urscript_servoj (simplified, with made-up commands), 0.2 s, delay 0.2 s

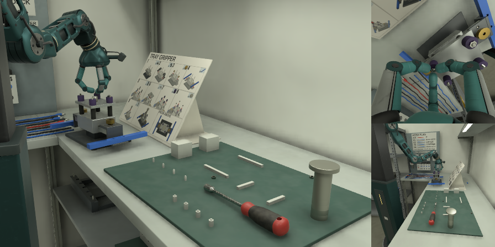R joints 31 25 84 -11 -71 -165, 504 -276 147, 0 -1 -100, -70 72 -1, 13, tips 0 -15 137, 13 7 136, -13 7 136. Torso joints 842. Base. Camera -734 -200 361, 92 -29 -26, -30 -95 0
servoj([0.5376, 0.4400, 1.4726, -0.1839, -1.2306, -2.8829])
rq_move(233)
set_thumb([0.000, -0.015, 0.137])
set_index([0.013, 0.007, 0.136])
set_middle([-0.013, 0.007, 0.136])
set_torso([0.842])
set_base([0.000, 0.000, 0.0000])

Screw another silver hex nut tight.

servoj([0.5362, 0.4373, 1.4740, -0.1858, -1.2309, -2.8791])
rq_move(249)
set_thumb([0.000, -0.010, 0.137])
set_index([0.009, 0.005, 0.136])
set_middle([-0.009, 0.005, 0.136])
set_base([0.000, 0.000, -0.0003])
